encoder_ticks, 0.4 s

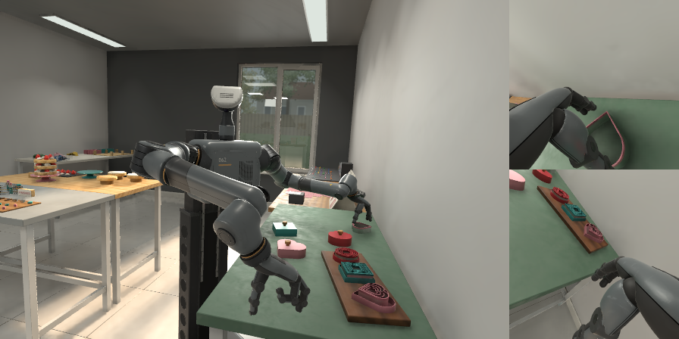R joints 79 63 -84 70 131 -57 -60, 665 -258 105, -1 -1 -100, 36 93 -1, 85, tips 17 -4 123, 28 97 125, 6 97 124, -13 40 67. L joints -37 53 27 114 24 -83 81, 306 666 63, 1 1 -100, -11 -99 -2, 96, tips 17 11 122, 28 -100 125, 6 -105 125, -13 -40 66. Torso joints 668. Base. Camera 1103 -687 481, -77 62 -13, 62 78 5
2949,2763,1087,2845,3540,1405,1370,85,17,-4,123,28,97,125,6,97,124,-13,40,67,1629,2656,2356,3347,2319,1106,2969,96,17,11,122,28,-100,125,6,-105,125,-13,-40,66,668,0,0,2048

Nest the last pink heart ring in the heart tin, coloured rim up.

2949,2762,1087,2845,3540,1405,1370,85,17,-4,123,29,97,125,6,97,124,-13,40,66,1632,2650,2341,3343,2306,1111,2979,96,17,11,123,29,-104,124,6,-105,124,-13,-40,66,668,0,0,2048
